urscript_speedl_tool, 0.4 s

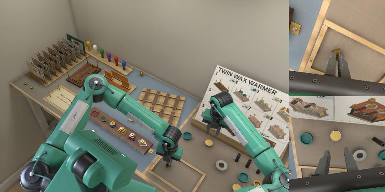R 307 1036 740, 0 100 0, 93 0 -36, 32. L 100 1133 636, 1 100 0, 93 0 -36, 6. Base. Camera 1166, -1 73 68, 100 1 0

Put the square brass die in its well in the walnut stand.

speedl(in_tool([0.000, 0.000, 0.000, 0.00, 0.00, 0.00]), a=5) # right
rq_move(181) # right
speedl(in_tool([0.004, -0.013, -0.090, 0.00, -0.01, -0.07]), a=5) # left
rq_move(255) # left
set_base([0.000, 0.000, 0.000])
